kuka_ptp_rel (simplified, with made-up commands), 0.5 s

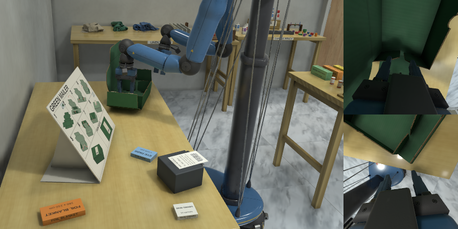R joints 7 -14 121 16 -102 -47, 360 -190 114, 10 26 -96, 70 -71 -12, 57. L joints -16 8 93 0 -101 -74, 471 101 82, 1 0 -100, -100 0 -1, 50. Torso joints 750. Base. Camera 55 1596 671, 11 -91 -41, -99 -15 6

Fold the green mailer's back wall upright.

R: PTP_REL {A1 4.16, A2 12.60, A3 -14.37, A4 -1.12, A5 5.50, A6 35.07}
R: GRIP(66.0)
L: PTP_REL {A1 -0.01, A2 -0.09, A3 0.16, A4 0.00, A5 -0.03, A6 0.01}
L: GRIP(50.5)
